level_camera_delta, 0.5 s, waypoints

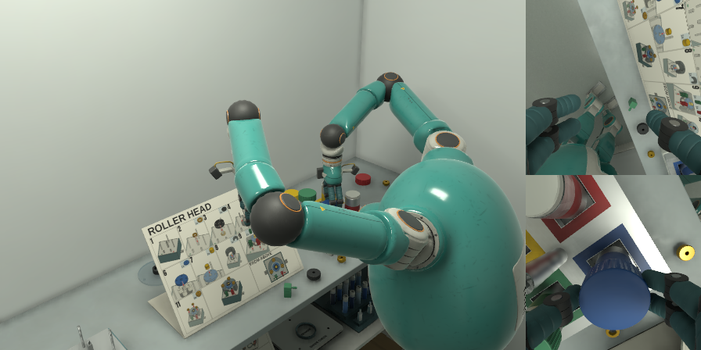R 182 845 1404, 0 100 0, 17 0 -99, 49, tips 0 -33 145, 12 32 146, -12 34 146. L -58 637 1043, -1 100 -1, -30 0 95, 56, tips 0 37 145, 12 -36 146, -12 -36 146. Base. Camera 979, -2 46 89, 100 4 0

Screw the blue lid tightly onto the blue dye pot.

R499500501500527501485t500519495i500485497m500482496 L500500500500500500501t500500500i500500500m500500500 B500500500
